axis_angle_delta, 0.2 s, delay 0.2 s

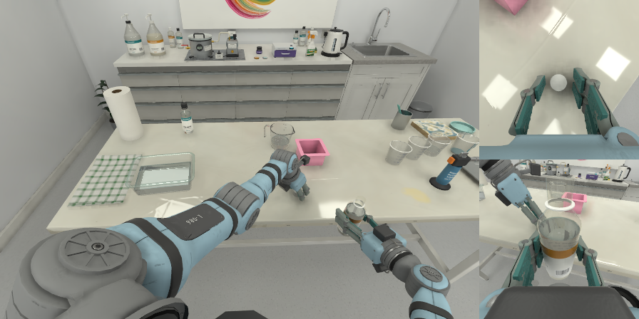R 593 92 93, 52 81 -28, 85 -52 6, 49. L 633 282 27, 49 -6 -87, -12 -99 0, 48. Camera 83 58 647, 56 52 -65, 68 -73 0

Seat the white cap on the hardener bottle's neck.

right position: 0.0 0.0 0.1; rotation: 0.49 -0.86 0.14 0.1; gripper: 3.9
left position: 0.0 0.0 -0.1; rotation: 0.64 -0.74 0.20 0.1; gripper: 0.8
